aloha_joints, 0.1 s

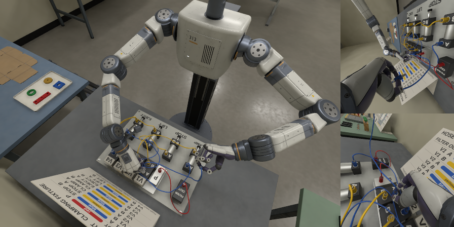R joints 69 21 -84 60 107 -46 -20, 635 -6 79, -25 26 -93, 65 76 4, 2, tips 15 33 124, 16 55 126, 7 45 63, -11 43 55, -22 42 51. L joints 48 68 -50 109 112 -37 -109, 575 221 256, 81 -24 -53, 28 96 0, 3, tips 18 -33 107, 18 -56 109, 7 -45 62, -10 -43 55, -22 -42 51. Torso joints 763. Base. Camera 814 211 897, -51 -26 -82, -50 87 3
[0.832, 1.189, -0.868, 1.909, 1.947, -0.650, -1.894, 0.03, 0.018, -0.033, 0.107, 0.018, -0.056, 0.109, 0.007, -0.045, 0.062, -0.010, -0.043, 0.055, -0.022, -0.042, 0.051, 1.197, 0.366, -1.459, 1.043, 1.860, -0.798, -0.354, 0.02, 0.015, 0.033, 0.124, 0.016, 0.055, 0.126, 0.007, 0.045, 0.063, -0.011, 0.043, 0.055, -0.022, 0.042, 0.051, 0.763, 0.000, 0.000, 0.000]

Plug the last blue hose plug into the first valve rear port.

[0.833, 1.189, -0.869, 1.910, 1.946, -0.649, -1.893, 0.00, 0.018, -0.038, 0.102, 0.020, -0.046, 0.103, 0.007, -0.045, 0.062, -0.010, -0.043, 0.055, -0.021, -0.041, 0.051, 1.198, 0.319, -1.437, 0.956, 1.876, -0.823, -0.402, 0.00, 0.020, 0.064, 0.111, 0.022, 0.026, 0.111, 0.007, 0.045, 0.062, -0.011, 0.044, 0.055, -0.022, 0.042, 0.051, 0.763, 0.000, 0.000, 0.000]
